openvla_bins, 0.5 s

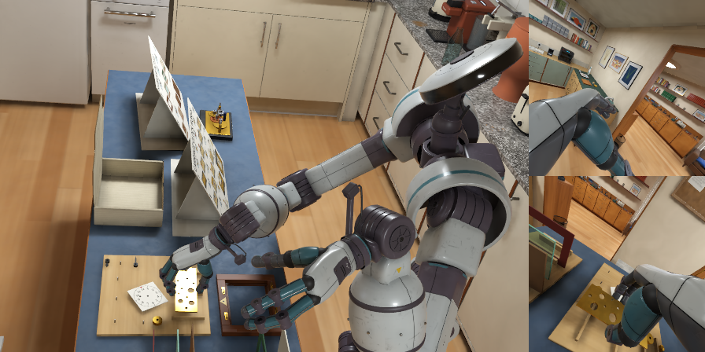R -213 303 1771, -17 80 58, -98 -7 -20, 52, tips 22 21 153, 34 94 154, 9 93 154. L -12 186 1095, -95 22 20, 7 -48 87, 119, tips 21 14 152, 30 -130 154, 6 -130 154. Base. Camera 1396, 15 -80 -58

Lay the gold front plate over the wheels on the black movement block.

137 79 99 128 127 130 80 128 128 128 128 128 128 128 128 128 128 128 128 128 128 128 255 128 128 128 128 128 128 128 128 128 128 128 128
